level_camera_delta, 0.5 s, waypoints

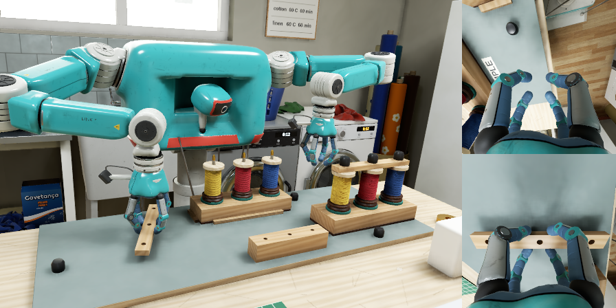R -157 380 726, -1 100 0, 65 0 76, 37, tips 0 -26 123, 26 0 123, 0 25 123, -25 0 123. L 266 309 1030, 0 100 1, -83 0 56, 35, tips 0 24 123, 24 0 123, 0 -24 123, -24 0 123. Base. Camera 422, 1 28 96, 100 -5 0

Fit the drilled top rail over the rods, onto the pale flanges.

R572347545500547500485t500507498i491500497m500491497r510500496 L500500500500500500501t500500500i500500500m500500500r500500500 B500500500
